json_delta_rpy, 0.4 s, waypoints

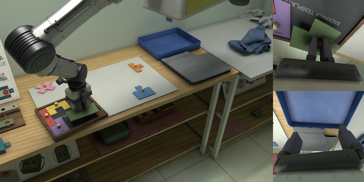R 350 -400 211, 0 0 -100, 0 -100 0, 94. L 216 370 70, 0 -1 -100, 5 -100 1, 12. Base. Camera -581 831 826, 57 -56 -60, -70 -71 1

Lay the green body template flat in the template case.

{"right": {"position": {"x": 0.2, "y": 0.2, "z": 0.1}}, "left": {"position": {"x": 1.6, "y": 14.2, "z": -9.5}, "rotation": {"roll": 0.0, "pitch": 0.0, "yaw": 6.0}, "grip": 0.00}}
